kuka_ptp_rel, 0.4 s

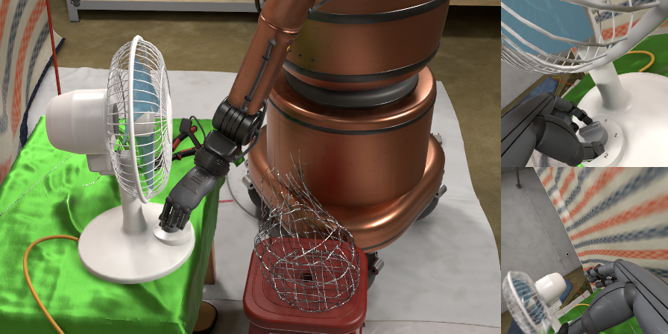R joints 33 74 20 88 79 47 -90, 540 -39 800, -13 96 -23, 99 15 9, 81, tips 13 -10 103, 18 89 104, 3 90 105, -11 90 102. L joints 37 95 4 64 -3 -32 1, 551 321 503, 27 -22 -94, -78 -62 -7, 15, tips 11 -20 104, 16 -57 105, 5 -38 67, -8 -34 60. Torso joints 70. Camera 823 1322 1367, -32 -74 -59, -91 41 -2

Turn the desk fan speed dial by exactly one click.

L: GRIP(19.3)
L: SET_thumb({thumb_x -2.0, thumb_y 18.0, thumb_z 3.1})
L: SET_index({index_x 1.7, index_y -18.1, index_z 4.3})
